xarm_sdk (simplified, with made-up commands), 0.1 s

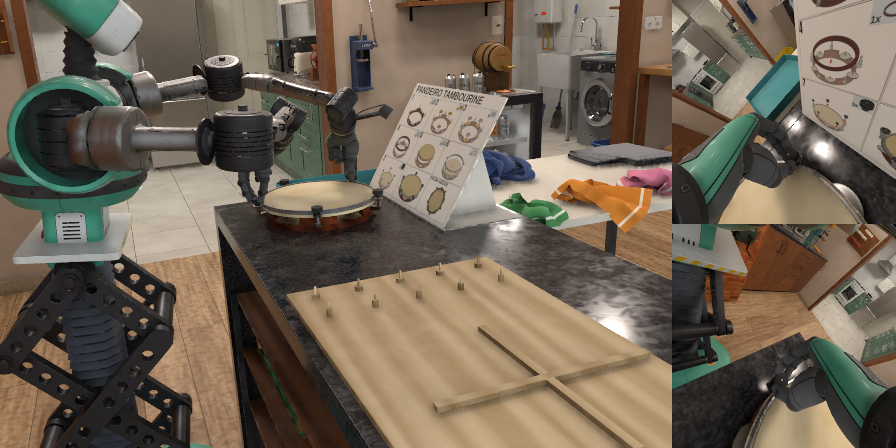R 351 79 65, -1 3 -100, -61 80 3, 15, tips 16 33 123, 23 61 124, 6 64 125, -10 40 59, -21 40 53. L 598 199 65, 1 4 -100, -18 -98 -4, 15, tips 15 -32 124, 23 -64 125, 6 -61 124, -10 -40 59, -21 -40 53. Base. Camera 258 -1365 444, 18 94 -30, 98 -20 -6
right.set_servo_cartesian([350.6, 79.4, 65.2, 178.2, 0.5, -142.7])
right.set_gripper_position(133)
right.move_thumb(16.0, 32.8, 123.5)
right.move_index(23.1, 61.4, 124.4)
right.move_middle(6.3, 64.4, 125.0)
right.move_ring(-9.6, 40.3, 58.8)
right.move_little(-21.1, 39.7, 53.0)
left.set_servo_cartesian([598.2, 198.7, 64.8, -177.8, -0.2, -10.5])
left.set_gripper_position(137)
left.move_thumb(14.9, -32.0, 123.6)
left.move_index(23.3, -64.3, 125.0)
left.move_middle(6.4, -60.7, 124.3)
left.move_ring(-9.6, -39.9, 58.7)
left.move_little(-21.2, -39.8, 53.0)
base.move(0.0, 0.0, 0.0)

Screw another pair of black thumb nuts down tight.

right.set_servo_cartesian([351.0, 79.2, 65.8, 178.2, 0.5, -156.2])
right.set_gripper_position(0)
right.move_thumb(18.0, 62.8, 110.5)
right.move_index(21.1, 48.4, 119.4)
right.move_middle(5.3, 46.4, 117.0)
right.move_ring(-9.7, 41.2, 57.5)
right.move_little(-21.0, 40.9, 51.6)
left.set_servo_cartesian([598.7, 198.4, 65.4, -178.2, -0.5, -34.5])
left.set_gripper_position(4)
left.move_thumb(19.0, -63.1, 109.6)
left.move_index(21.2, -46.3, 118.9)
left.move_middle(5.6, -47.7, 118.2)
left.move_ring(-9.7, -40.0, 58.1)
left.move_little(-21.1, -40.6, 51.8)
base.move(0.2, 0.0, 0.0)
